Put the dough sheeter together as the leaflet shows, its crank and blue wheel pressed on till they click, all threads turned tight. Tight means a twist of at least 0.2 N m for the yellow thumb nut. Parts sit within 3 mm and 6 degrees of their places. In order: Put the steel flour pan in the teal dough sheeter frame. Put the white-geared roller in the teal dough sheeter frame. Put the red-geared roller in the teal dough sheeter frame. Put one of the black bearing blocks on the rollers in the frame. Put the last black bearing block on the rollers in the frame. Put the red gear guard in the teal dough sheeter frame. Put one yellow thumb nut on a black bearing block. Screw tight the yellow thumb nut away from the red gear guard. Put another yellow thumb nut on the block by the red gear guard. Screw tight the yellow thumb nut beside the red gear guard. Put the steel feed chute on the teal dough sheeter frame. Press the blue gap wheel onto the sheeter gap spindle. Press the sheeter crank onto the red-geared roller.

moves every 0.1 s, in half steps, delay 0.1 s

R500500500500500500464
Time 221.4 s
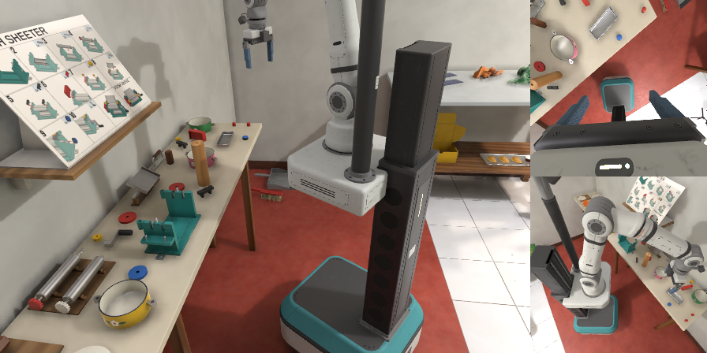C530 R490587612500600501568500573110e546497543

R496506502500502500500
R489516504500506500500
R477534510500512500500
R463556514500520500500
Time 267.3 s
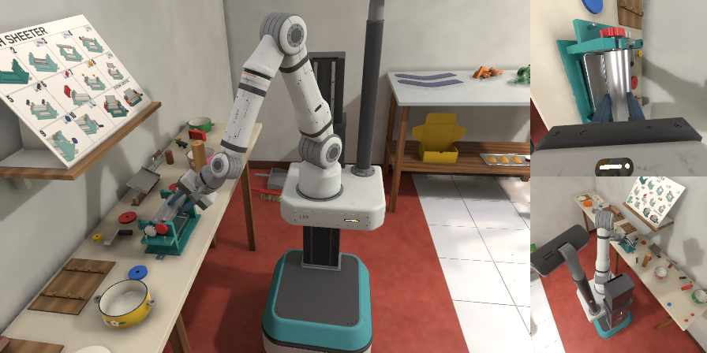C530 R422655474424564513437423511029e509541500

R500514500
hold
hold
hold
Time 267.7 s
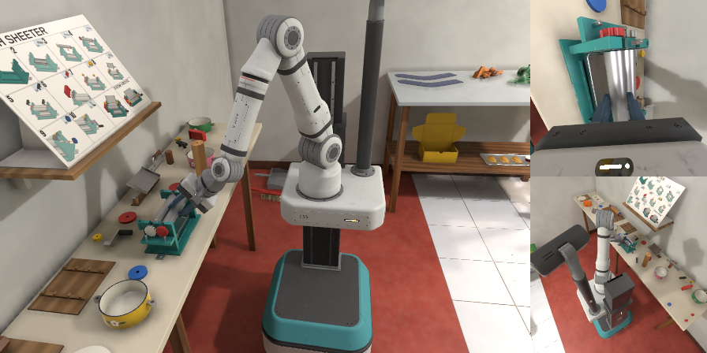C530 R422657474424564513437423511029e507542498

R499502502500500500510
R499502502500500500509
hold
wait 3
R504496498
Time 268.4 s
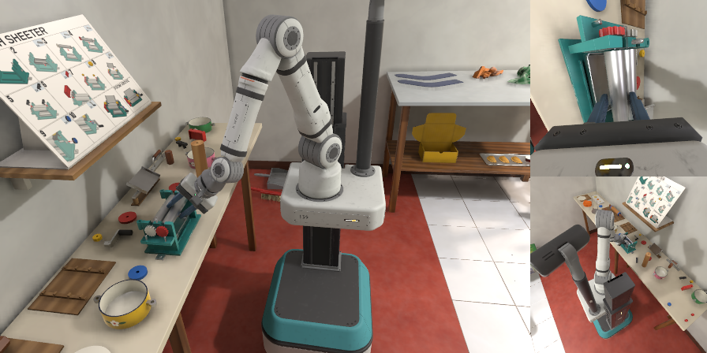C530 R422658474424564513437423511038e507542498

R510490498
R521482496
R529476495
R529474495
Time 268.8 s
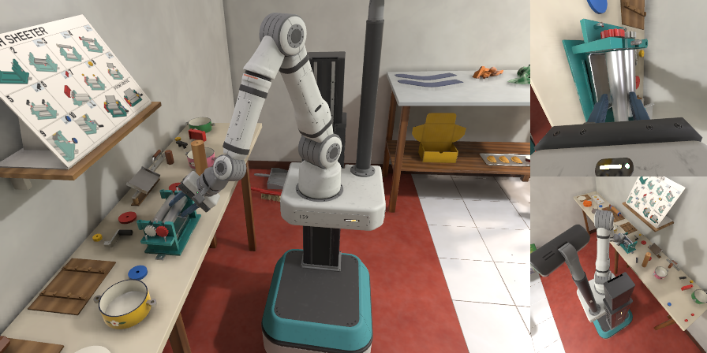C530 R426655473424564513437423511038e511540500

R522480498
R513488500
hold
R501498498
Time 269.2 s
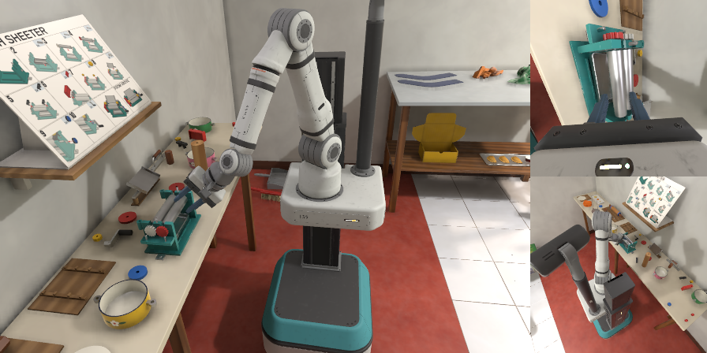C530 R429652473424564513437423511038e514539502

hold
hold
R500500500500500500462
hold
hold
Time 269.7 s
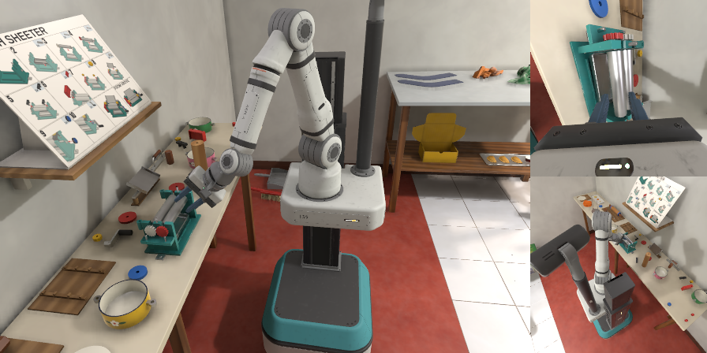C530 R429652473424564513437423511031e515539502

hold
hold
hold
R501502498
